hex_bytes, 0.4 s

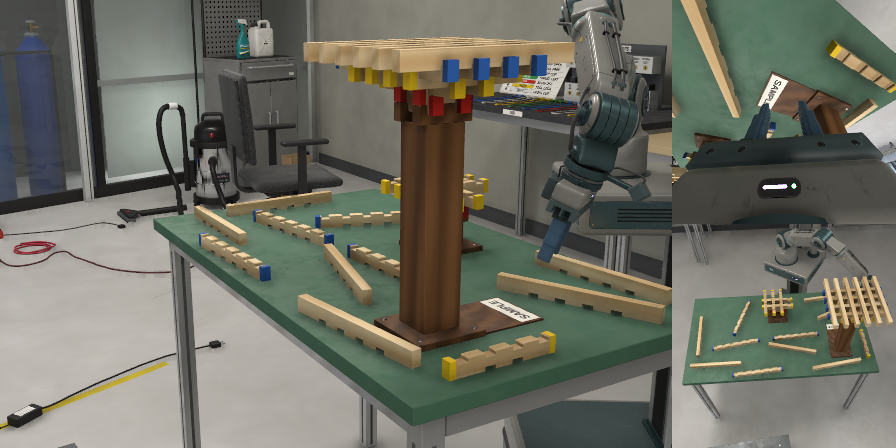R 336 382 1253, -29 94 16, -49 0 -87, 40. Base. Camera 1293, 0 26 97, 100 1 0

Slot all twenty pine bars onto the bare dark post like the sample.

82E9E68706BA77948EA23800800800
